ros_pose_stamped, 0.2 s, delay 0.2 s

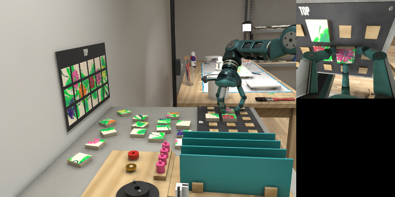R 415 -294 34, -1 10 -99, -49 -87 -9, 56, tips 0 -38 152, 33 19 152, -28 16 151. Base. Camera 531 713 366, 19 -94 -27, -98 -19 -5
pose: {position: {x: 0.4146, y: -0.2937, z: 0.0343}, orientation: {x: -0.966, y: 0.252, z: 0.016, w: 0.048}}
gripper: {position: 0.0556}
thumb: {thumb_x: 0.0000, thumb_y: -0.0375, thumb_z: 0.1520}
index: {index_x: 0.0334, index_y: 0.0193, index_z: 0.1522}
middle: {middle_x: -0.0280, middle_y: 0.0162, middle_z: 0.1513}
base: {forward: 0.0000, left: 0.0000, turn_left: 0.000}

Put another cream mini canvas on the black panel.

pose: {position: {x: 0.4251, y: -0.2598, z: 0.0704}, orientation: {x: -0.971, y: 0.236, z: -0.007, w: 0.038}}
gripper: {position: 0.0597}
thumb: {thumb_x: 0.0000, thumb_y: -0.0378, thumb_z: 0.1519}
index: {index_x: 0.0336, index_y: 0.0192, index_z: 0.1522}
middle: {middle_x: -0.0327, middle_y: 0.0185, middle_z: 0.1523}
base: {forward: 0.0002, left: 0.0000, turn_left: 0.000}
